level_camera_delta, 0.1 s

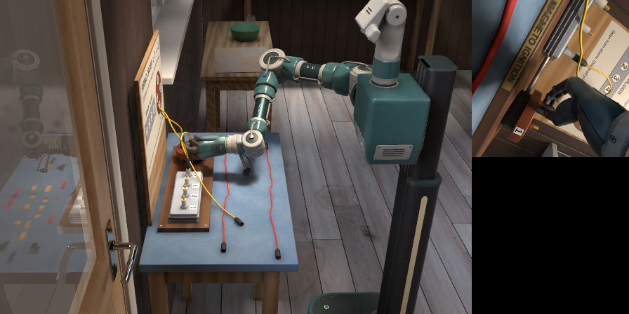R -150 909 1684, -67 15 73, -74 -1 -67, 8, tips 13 34 124, 25 56 125, 6 58 125, -10 43 56, -22 42 51. Base. Camera 1001, 0 49 87, 100 0 0

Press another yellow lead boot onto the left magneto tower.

R501507503500500499492t506527489i497486494m499486493r500500500l500500500 B500500500
